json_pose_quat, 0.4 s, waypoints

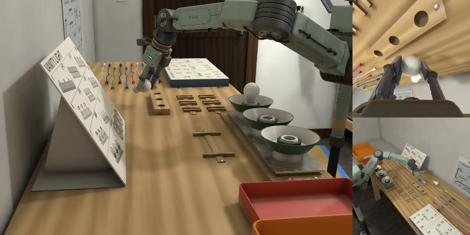R 791 -286 933, 29 -36 -89, 71 70 -5, 45. Base. Camera 1029 1040 1253, -24 -92 -31, -97 25 1
{"arm": {"position": [0.791, -0.286, 0.933], "rotation": [0.206, 0.367, 0.900, -0.114], "gripper": 0.045}, "base": [0.000, 0.000, 0.000]}

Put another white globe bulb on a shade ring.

{"arm": {"position": [0.734, -0.182, 0.965], "rotation": [0.103, 0.130, 0.986, -0.008], "gripper": 0.042}}
